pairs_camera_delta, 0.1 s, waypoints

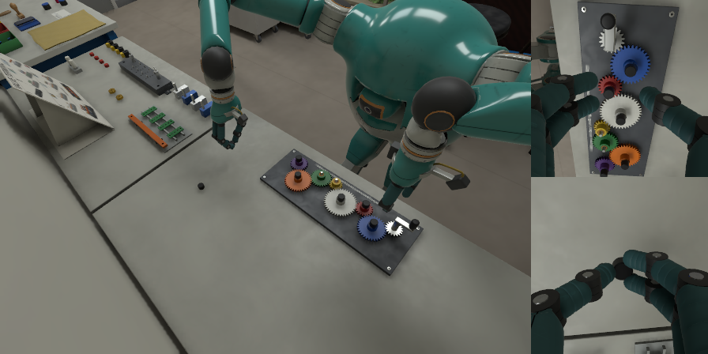R -98 -106 801, 5 64 77, -70 57 -43, 6, tips 0 -12 144, 12 11 146, -12 11 146. L 261 41 554, 11 58 80, -70 62 -35, 35, tips 0 26 145, 12 -27 146, -12 -25 146. Base. Camera 639, -10 -60 -79

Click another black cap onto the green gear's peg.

R: position x=+90 y=+22 z=-37 rotation rx=+0.0 ry=+0.1 rz=-0.4 grip=-6 thumb thumb_x=+0 thumb_y=+17 thumb_z=-8 index index_x=+0 index_y=-16 index_z=-7 middle middle_x=+0 middle_y=-14 middle_z=-6 | L: position x=+34 y=+22 z=-16 rotation rx=-0.7 ry=-0.1 rz=+0.2 grip=+1 thumb thumb_x=+0 thumb_y=+0 thumb_z=+0 index index_x=+0 index_y=+0 index_z=+0 middle middle_x=+0 middle_y=+0 middle_z=+0 | base forward=+0 left=+0 turn_left=+0.0
